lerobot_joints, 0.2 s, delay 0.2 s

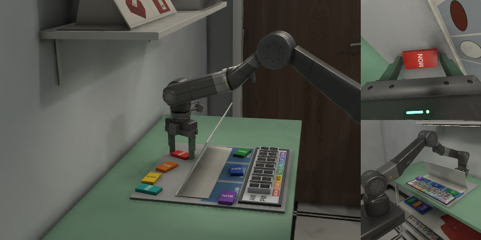R joints 7 69 39 0 72 -68, 761 -147 23, 0 0 -100, -88 48 0, 80. Torso joints 441. Base. Camera 350 1448 645, 24 -93 -29, -97 -24 -3
{"j1.pos": 6.6, "j2.pos": 68.8, "j3.pos": 38.7, "j4.pos": 0.0, "j5.pos": 72.4, "j6.pos": -68.1, "grip.pos": 72, "t1.pos": 440.6, "forward.pos": 0.0, "left.pos": 0.0, "turn_left.pos": 0.0}

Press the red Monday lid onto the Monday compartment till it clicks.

{"j1.pos": 6.6, "j2.pos": 68.8, "j3.pos": 38.6, "j4.pos": 0.0, "j5.pos": 72.4, "j6.pos": -68.1, "grip.pos": 54, "t1.pos": 440.5, "forward.pos": 0.0, "left.pos": 0.0, "turn_left.pos": 0.0}
